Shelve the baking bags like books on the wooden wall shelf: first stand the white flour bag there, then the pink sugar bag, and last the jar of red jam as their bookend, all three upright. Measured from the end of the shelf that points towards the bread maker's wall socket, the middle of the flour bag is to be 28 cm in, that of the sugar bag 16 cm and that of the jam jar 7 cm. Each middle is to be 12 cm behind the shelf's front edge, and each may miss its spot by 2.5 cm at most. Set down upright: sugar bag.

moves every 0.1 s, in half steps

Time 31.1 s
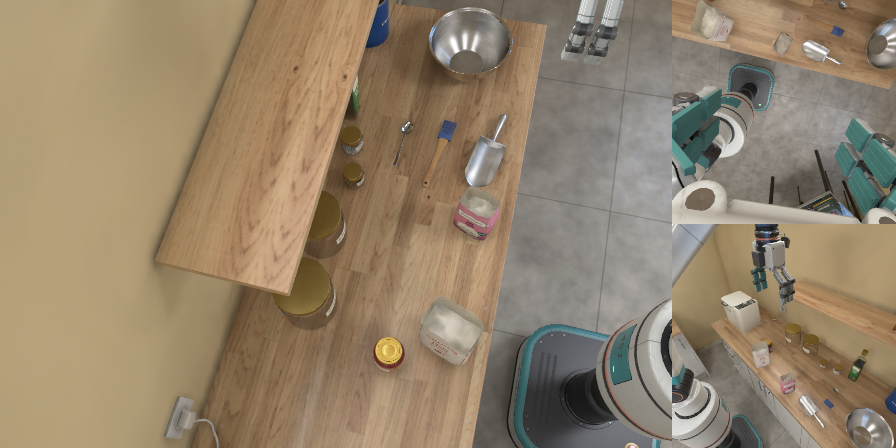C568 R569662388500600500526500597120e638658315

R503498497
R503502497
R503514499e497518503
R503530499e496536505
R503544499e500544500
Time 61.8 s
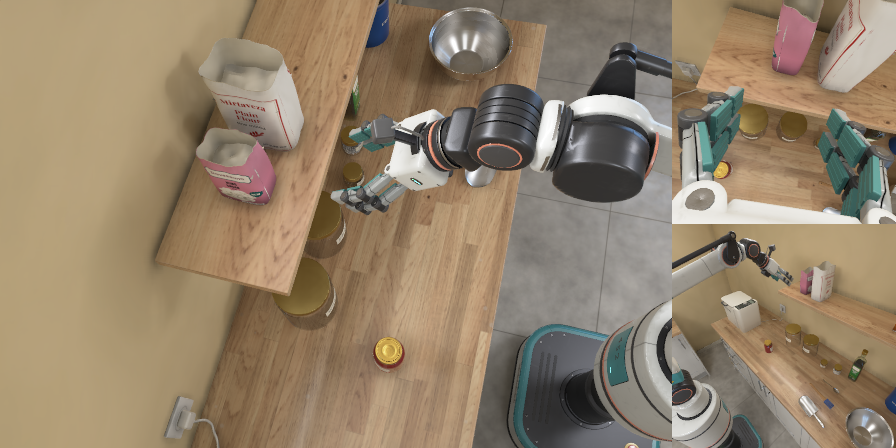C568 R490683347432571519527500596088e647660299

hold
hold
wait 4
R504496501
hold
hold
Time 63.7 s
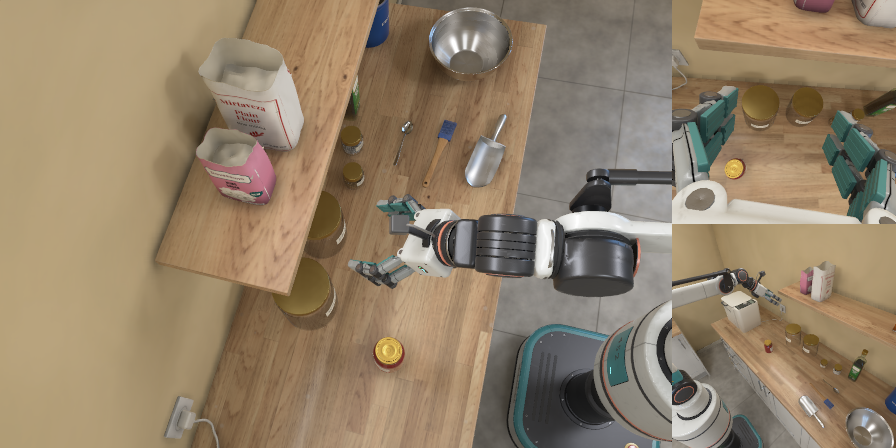C568 R495717330436570532545500590097e656660297

R519590453499516497505
R519590453498516499500
R519592453498516499500
R519592453499516497500
R517592453499516497504
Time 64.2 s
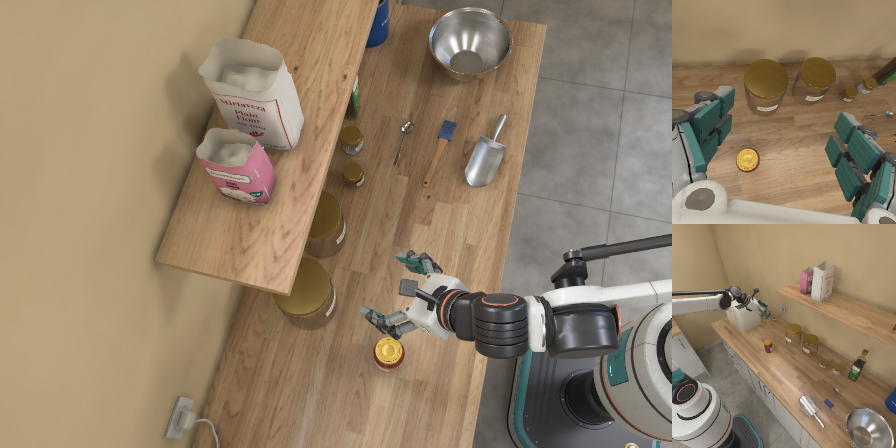C568 R500743316442570541558500581104e651660297

R517592453499514497500
R519592453498514499500
R519592453498516499500
R519592453499516497504
R518592455499516497500
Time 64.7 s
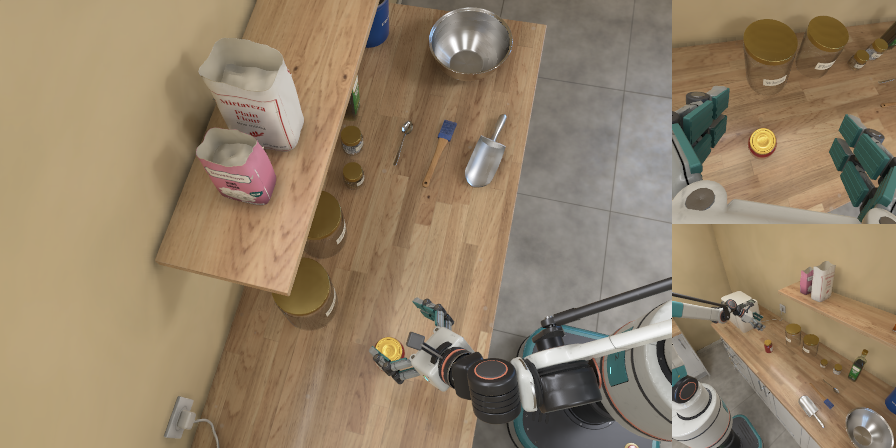C568 R504770303449570550570500572110e634662293

R517592457499514497500
R517594459498512499500
R514596462498512499503
R512598468499512497500
R510598474499510497500
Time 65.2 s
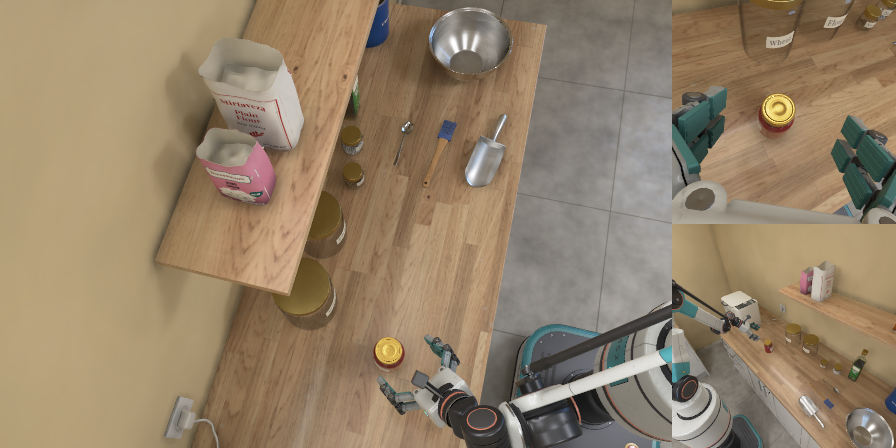C568 R507798292455570556578500563113e611671283

R509590484
R507576490499504497500
R506554495
R503534499
R504516501
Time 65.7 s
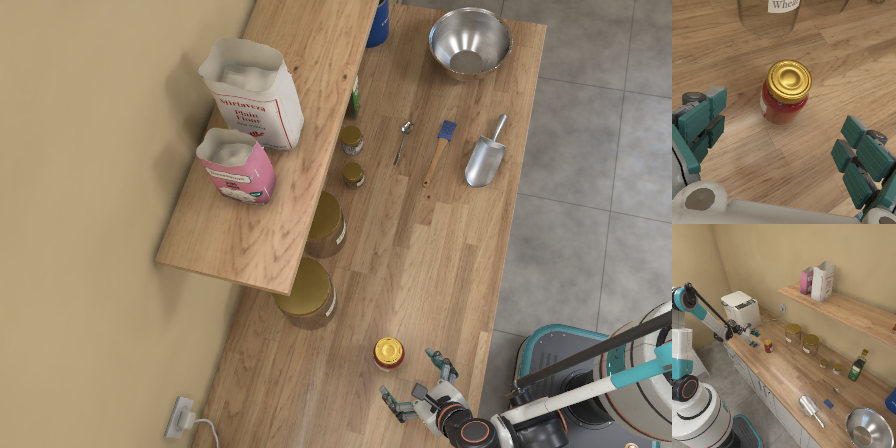C568 R508814290457570557579500561113e596681276

R504502501498500499500
hold
hold
R495506509
R488518517
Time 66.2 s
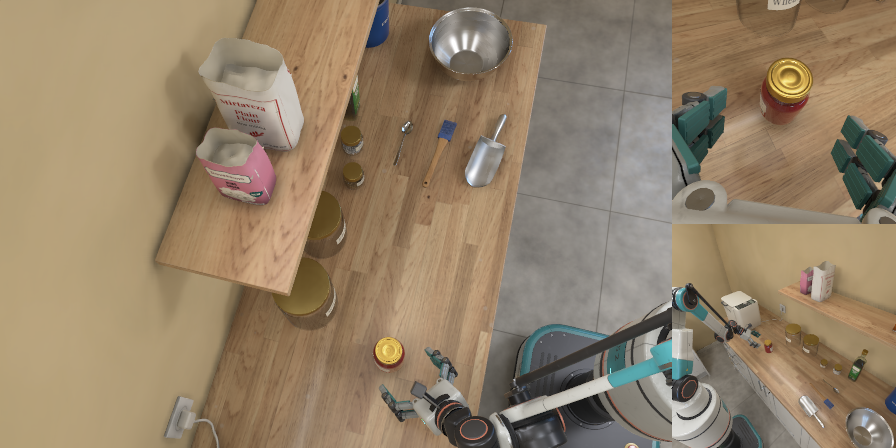C568 R507816291457570556579500561113e595682276

R482530526
R477538533
R473544540
R472546542
R476540537
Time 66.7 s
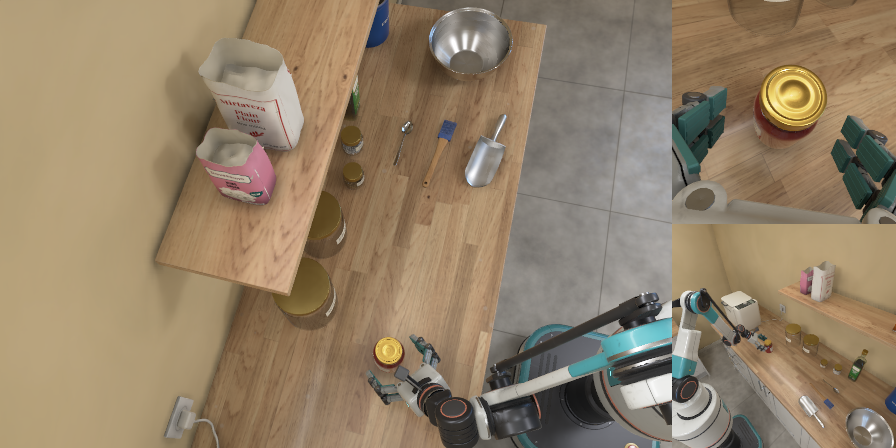C568 R499828301457570556579500561113e583691279

R483530528
R490520520
R494512513500500500460
R498504508500500500460
R499502504500500500460
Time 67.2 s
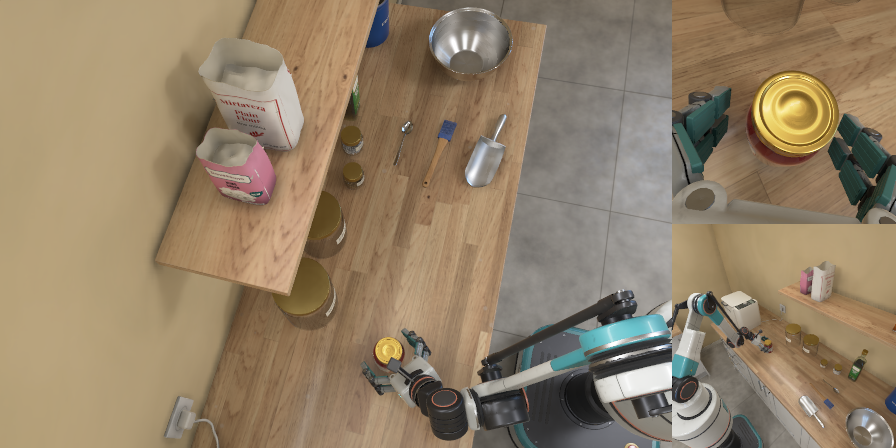C568 R497833305457570556579500561099e578696281

R501500503500500500460
R501498503500500500472
hold
hold
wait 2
R504484501
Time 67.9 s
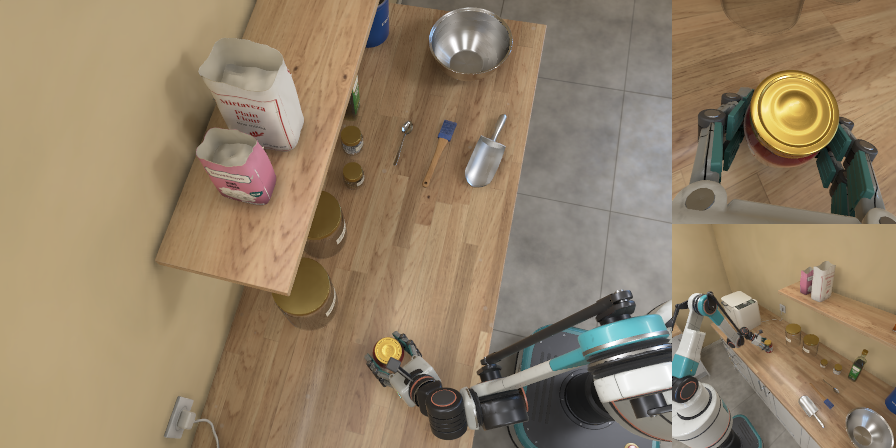C568 R496833305457571556579499561070e578697281

R504468501
R504448501
R504432501499500502500
R504430501
R504436501
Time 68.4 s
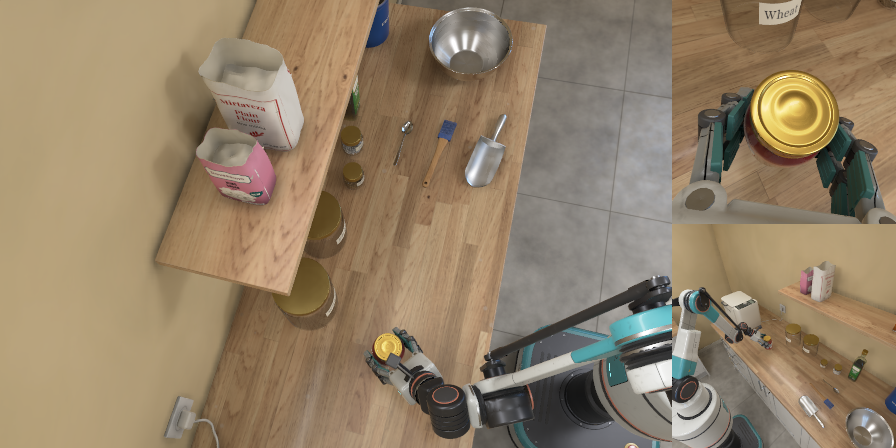C568 R496820305457571556579500561070e587687283

R502450501
R502464501
R502480501
hold
hold
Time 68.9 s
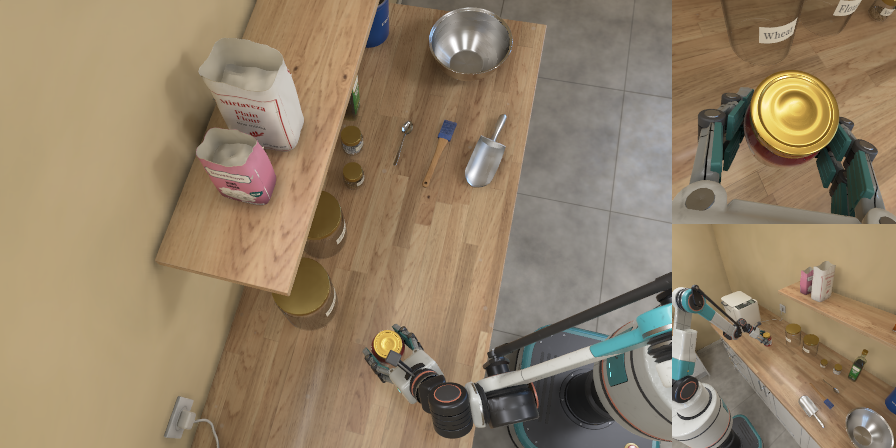C568 R496813305457571556579500561070e592682284

hold
hold
R499478502500498500500
R494460505500496500500
R489436507500494500500
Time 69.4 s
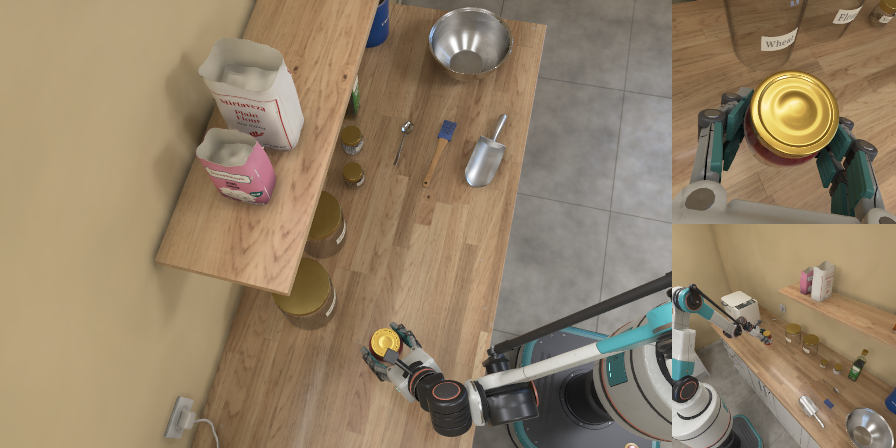C568 R495808305456571555578500563070e595680285

R483418507499492502500
R481402509499490502500
R480392511502490501500
R480388511502488501500
R482388511501488503500
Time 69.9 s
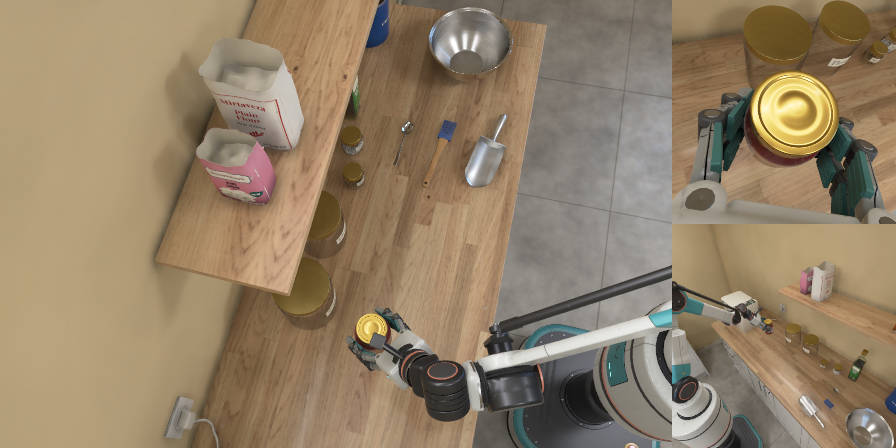C568 R489781307451571550571500570070e612670290

R481386513501488503500
R481386513501488503500
R482388511501488503500
R482388511501488503500
R482388511501488503500
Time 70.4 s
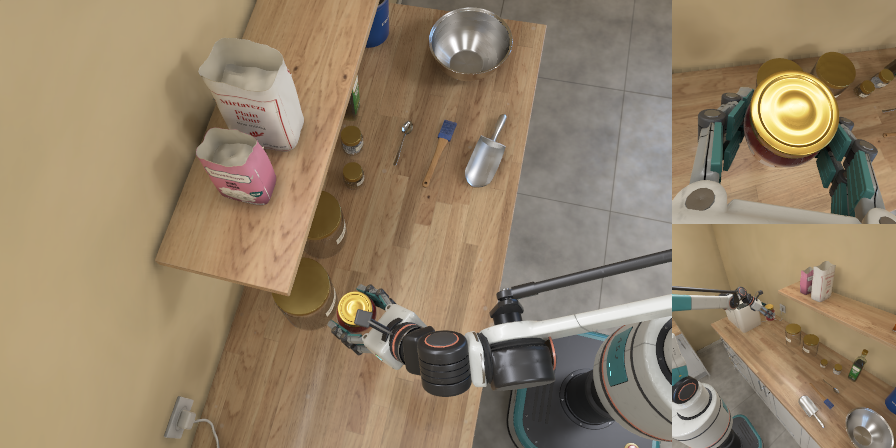C568 R483751310446571544563500578070e628664294

R480390511501488503500
R480390511501488503500
R480388511501490503500
R480388511499490502500
R480390511499488502500
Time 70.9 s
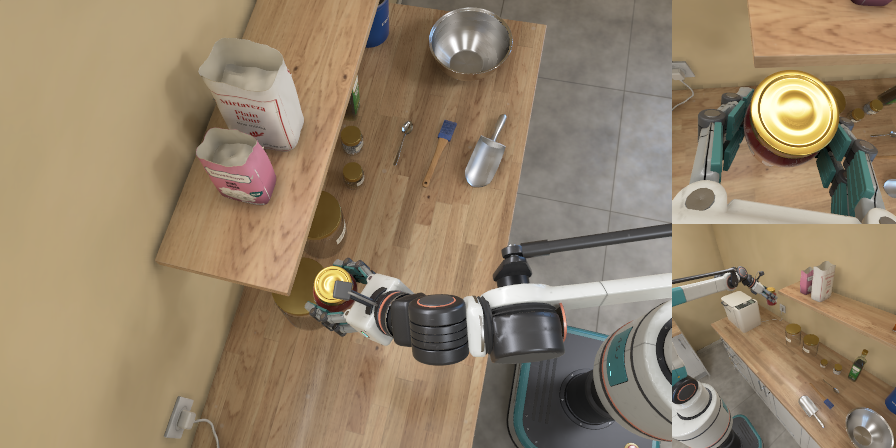C568 R476721312441571538554500584070e635662296

R481388513501488503500
R479392514501488503500
R459412525501490503500
R433438540501492503500
R414466549
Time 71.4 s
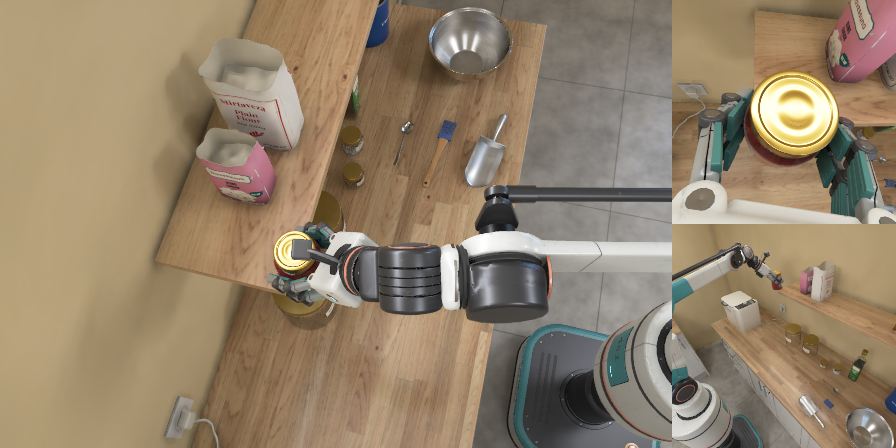C568 R463699319438571532546500589070e627664297

R406486553
R407496551
R411502550
R419510546
R431518541
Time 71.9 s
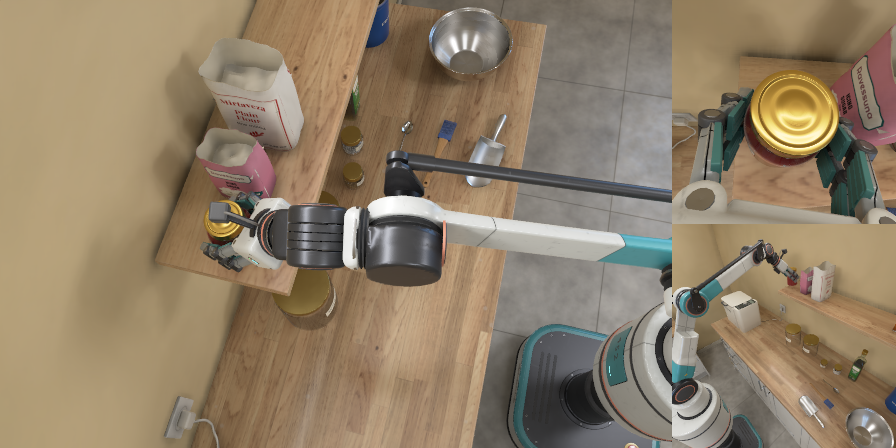C568 R437701333438571533546500589070e599677301

R456526528
R481530513
R499524504
R506516502
hold
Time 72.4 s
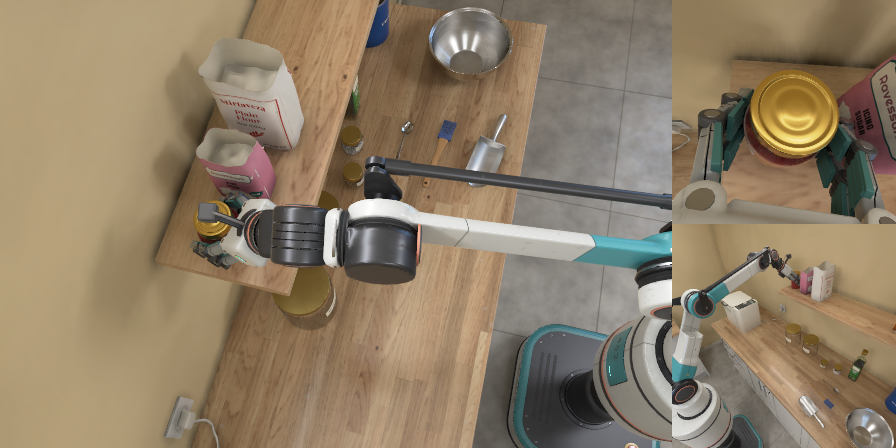C568 R433708335437570533546500589070e593681303

hold
hold
R501500503500498500513
hold
hold
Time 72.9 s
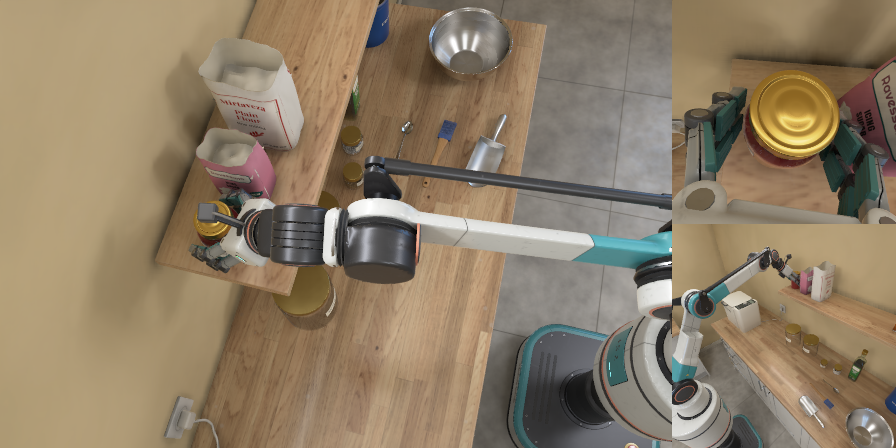C568 R432709335437570532545500589084e592682303

R504498501
R511494497
R521488492
R536482486
R551476478
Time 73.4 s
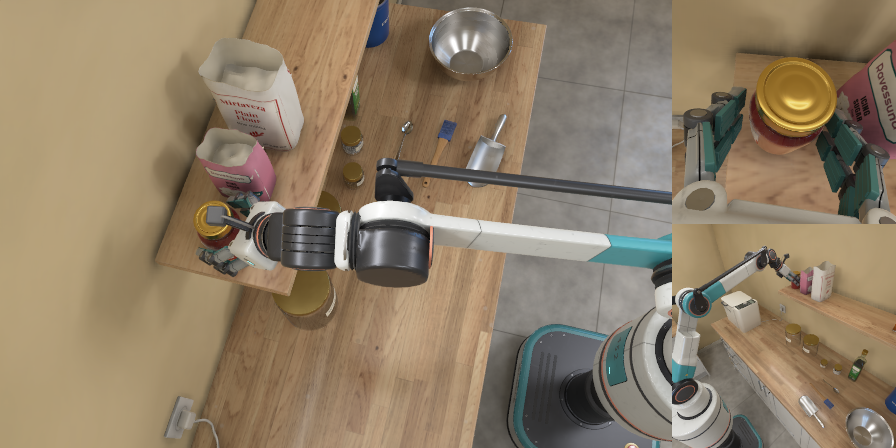C568 R437707333437570532545500589083e597678302

R564470470
R576466465
R581464462500500500507
R583466463
R576472463498500499528
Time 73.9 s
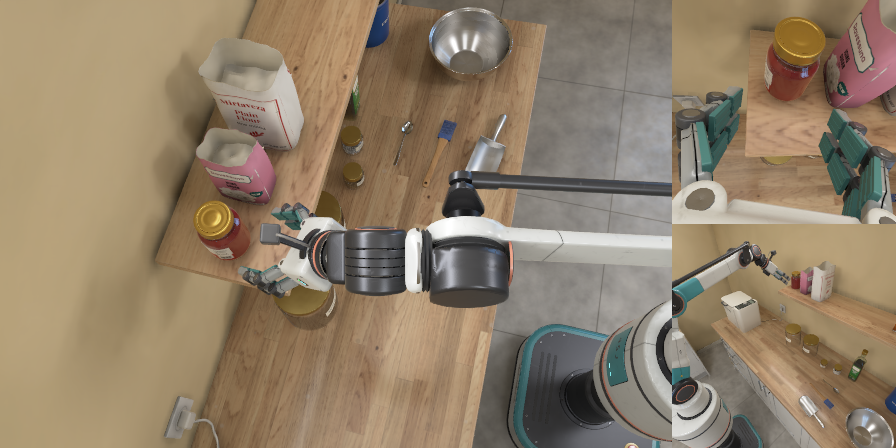C568 R458698322436570532545500589094e617667298

R566476468
R551480476501500498518
R536486484
R523492493
hold
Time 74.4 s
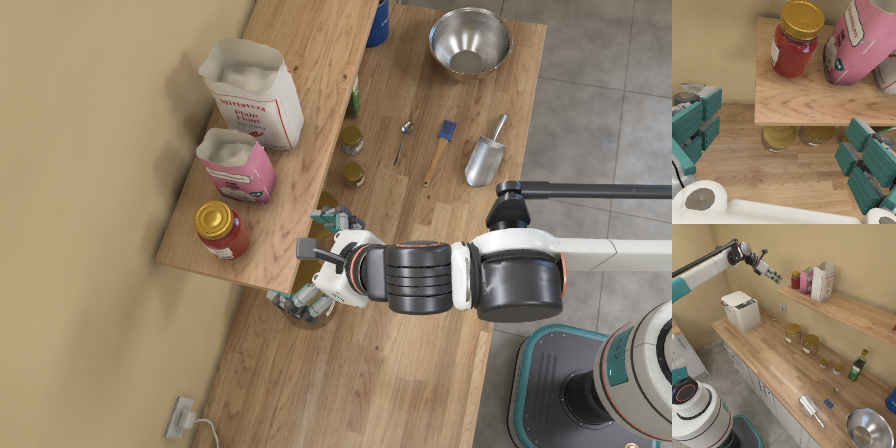C568 R468695317437571533545499589120e629663297

hold
hold
hold
hold
hold
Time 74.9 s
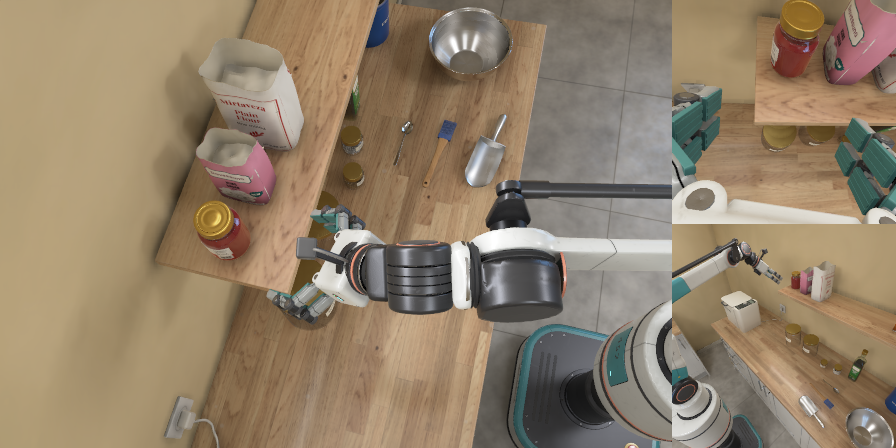C568 R468695317437571532545499589120e629663297

hold
hold
hold
hold
hold
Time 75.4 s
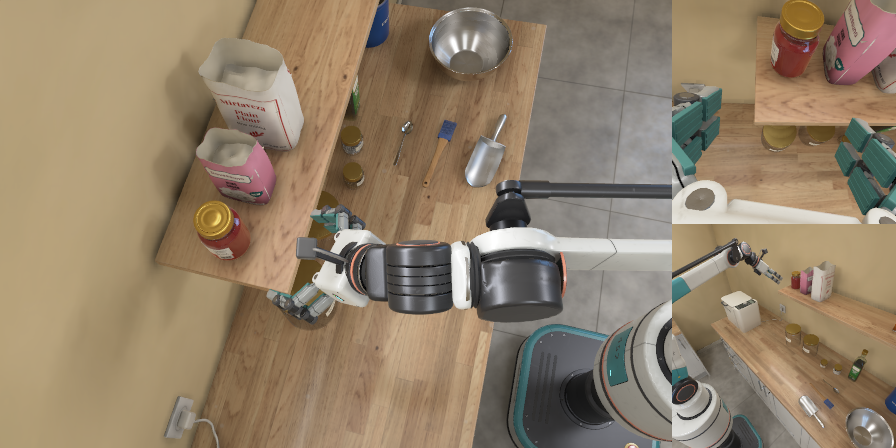C568 R468695317437571532545499589120e629663297

done
